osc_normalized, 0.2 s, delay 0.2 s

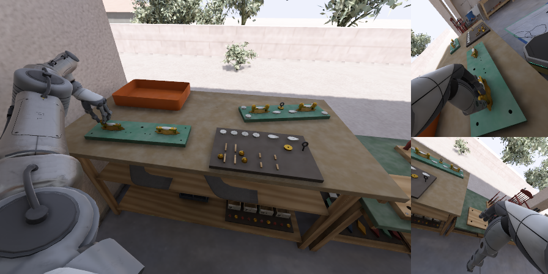R 502 -450 255, 0 0 -100, 100 0 0, 104, tips 9 -10 133, 25 112 135, 7 113 135, -11 113 131. L 452 781 67, 0 -1 -100, -51 86 -1, 12, tips 16 -34 134, 26 -62 135, 7 -63 135, -11 -46 60. Base. Head 29 39. Camera 129 44 483, 68 38 -63, 49 -87 0

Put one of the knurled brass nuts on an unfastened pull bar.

[-0.004, 0.003, 0.003, 0.000, 0.000, 0.000, -1.00, 0.000, 0.000, 0.000, 0.000, 0.000, 0.000, 0.000, 0.000, 0.000, 0.000, 0.000, 0.000, -0.002, 0.003, 0.001, -0.007, -0.002, 0.472, 0.69, -0.001, 0.007, 0.002, 0.003, -0.009, 0.002, 0.000, -0.008, 0.002, 0.000, 0.000, 0.000, 0.000, 0.000, 0.000, 0.000, 0.000]
